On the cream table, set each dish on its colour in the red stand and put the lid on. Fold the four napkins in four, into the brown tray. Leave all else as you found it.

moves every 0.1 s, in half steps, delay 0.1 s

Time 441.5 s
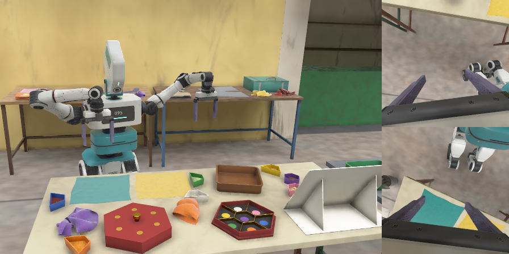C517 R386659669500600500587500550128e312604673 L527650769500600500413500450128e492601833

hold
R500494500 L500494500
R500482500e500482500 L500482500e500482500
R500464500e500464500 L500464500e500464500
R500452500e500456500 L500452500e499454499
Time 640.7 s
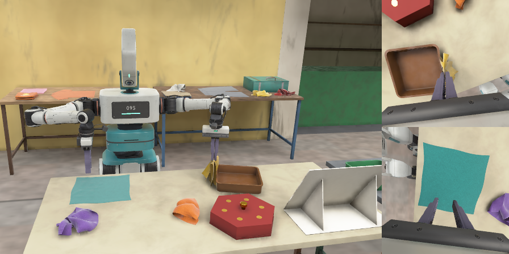C517 R384678628500600500523500403046e314622653 L537671655500600500400500503003e550614728

L534518498
L534520498e501500507
L534520498500500503500
L534516498
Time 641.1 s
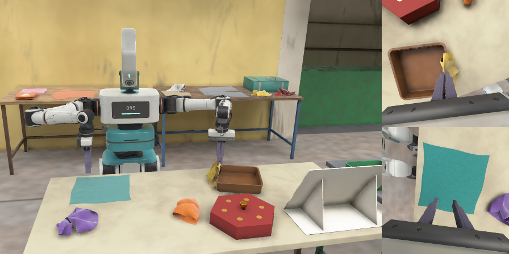C517 R384678628500600500523500403046e314622653 L545676654499600500400499503003e550614729

L534518498498500504500
L533518497500500506500
L533518500500500506500
L531518498500500506500
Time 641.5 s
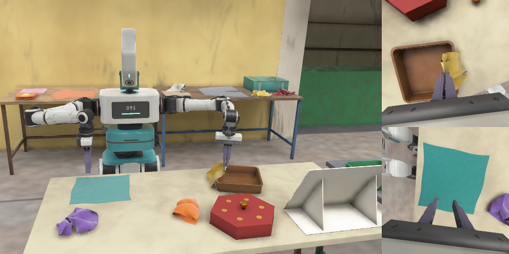C517 R384678628500600500523500403046e314622653 L552680654495600500400495503004e550616729

L533520500
L531520498500500503500
L531522498500500506500
L531522498500500506500
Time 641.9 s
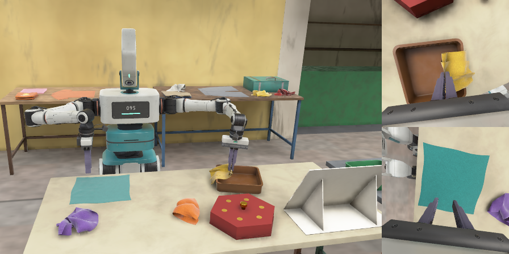C517 R384678628500600500523500403046e314622653 L559684654491600500400491503004e550618727

L531522498501500504500
L530522500501500504500
L530522500500500506500
L531522498500500506500
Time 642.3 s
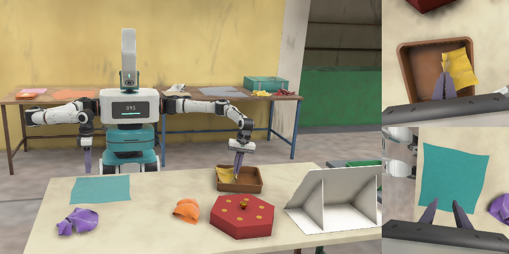C517 R384678628500600500523500403046e314622653 L566689654487599501401487503003e549620723

L531520498500500506500
L531520498500500506500
L531520498500500506500
L531520498500500506500
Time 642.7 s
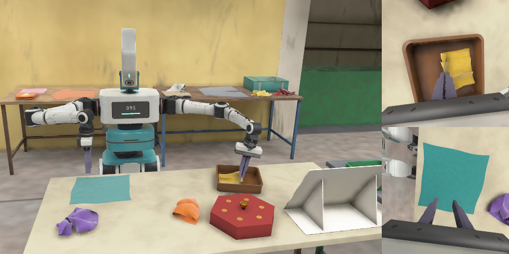C517 R384678628500600500523500403046e314622653 L573694653482598501402482503003e546623716

L533518497
L531514498
L524510499500500500500
L516506499
